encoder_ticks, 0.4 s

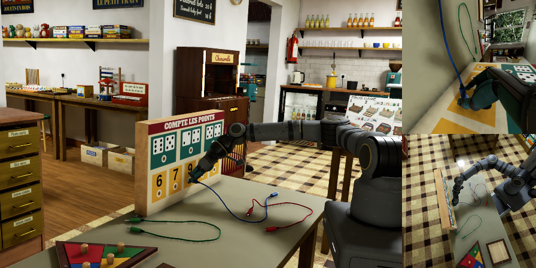R joints 79 86 81 80 -46 43 -104, 585 -211 67, 59 -18 -79, 30 95 0, 14, tips 13 21 105, 12 58 106, 6 36 60. Torso joints 484. Base. Camera 344 947 457, 18 -96 -19, -98 -20 4
2942,3021,2973,2955,1527,2538,862,14,13,21,105,12,58,106,6,36,60,484,0,0,2048

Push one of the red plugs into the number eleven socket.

2968,2903,2927,3044,1543,2509,1075,15,12,21,105,12,58,106,6,37,63,484,0,0,2048
